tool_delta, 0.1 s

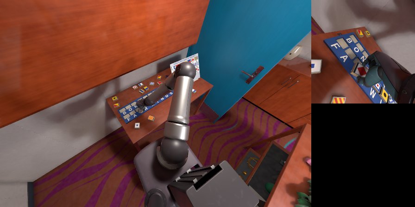R -133 816 537, 4 100 7, -83 -1 56, 24, tips 15 20 124, 15 72 126, 6 45 62, -10 43 56, -22 42 51. Base. Camera 901, 0 81 59, 100 0 0

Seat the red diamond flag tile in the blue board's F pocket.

R558550501501498519485t501509498i501492498m500499501r500500500l501499501
